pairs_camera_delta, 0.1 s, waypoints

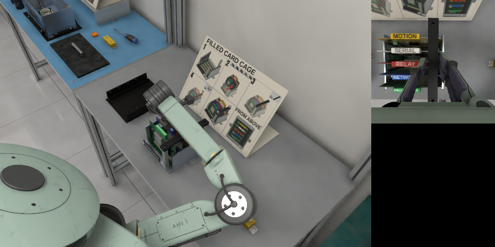R -2 27 1090, 30 43 85, 62 59 -51, 30. Base. Camera 989, 0 -65 -76

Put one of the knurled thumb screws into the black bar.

position x=+1 y=-7 z=-10 rotation rx=+0.0 ry=-0.3 rz=-0.4 | base forward=+0 left=+0 turn_left=+0.0
